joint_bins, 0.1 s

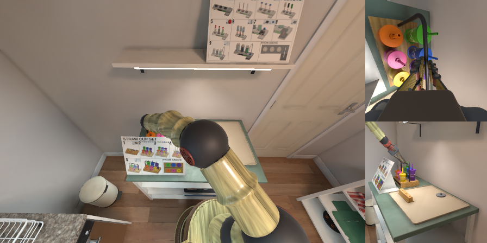R joints -40 4 51 74 -57 32 -2, 652 366 237, 65 -3 -76, 75 -3 66, 11. Torso joints 276. Base. Camera 55 197 916, 67 0 -74, 1 -100 0

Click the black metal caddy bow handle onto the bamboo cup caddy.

128 128 128 128 128 128 128 46 128 128 128 128
